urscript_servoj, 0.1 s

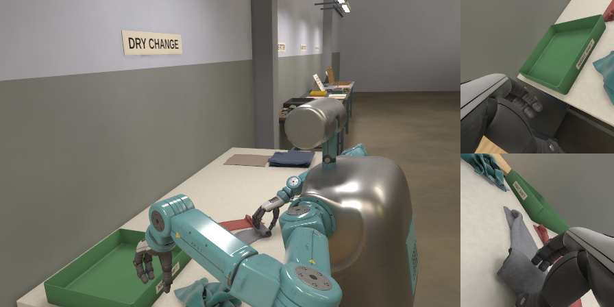R joints 50 84 -69 113 130 -20 -68, 442 -293 833, 20 25 -95, 58 75 32, 47, tips 15 16 124, 21 78 125, 4 78 125. L joints 88 115 -58 125 106 -67 2, 348 450 1060, -1 0 -100, -98 21 1, 50, tips 15 -15 125, 21 -79 125, 4 -79 125. Torso joints 247. Base. Camera -170 957 1539, 50 -82 -26, -86 -51 -5
servoj([0.8691, 1.4706, -1.2056, 1.9765, 2.2770, -0.3465, -1.1819]) # right
rq_move(129) # right
set_thumb([0.015, 0.016, 0.124]) # right
set_index([0.021, 0.078, 0.125]) # right
set_middle([0.004, 0.078, 0.125]) # right
servoj([1.5311, 2.0120, -1.0131, 2.1879, 1.8481, -1.1675, 0.0290]) # left
rq_move(123) # left
set_thumb([0.015, -0.015, 0.125]) # left
set_index([0.021, -0.079, 0.125]) # left
set_middle([0.004, -0.079, 0.125]) # left
set_torso([0.247])
set_base([0.000, 0.000, 0.0000])

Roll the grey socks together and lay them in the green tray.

servoj([0.8532, 1.4585, -1.2056, 1.9631, 2.2912, -0.3390, -1.2101]) # right
rq_move(122) # left
set_middle([0.004, -0.079, 0.126]) # left
set_base([0.000, 0.000, -0.0001])
